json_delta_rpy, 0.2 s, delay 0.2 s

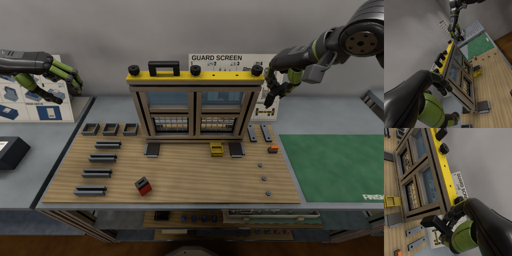R 503 -241 333, 19 -22 -96, 77 64 1, 13, tips 15 33 124, 24 61 125, 6 61 125, -10 43 56, -22 42 51. L 465 321 341, 12 -32 -94, -32 88 -34, 43, tips 15 -18 125, 24 -76 125, 6 -75 125, -10 -41 66, -22 -39 60. Base. Head 0 49. Camera 101 0 625, 66 0 -75, 0 -100 0

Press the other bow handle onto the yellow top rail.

{"right": {"position": {"x": 4.8, "y": 28.7, "z": 30.0}, "rotation": {"roll": 0.0, "pitch": 0.0, "yaw": -7.8}, "grip": 0.01}}
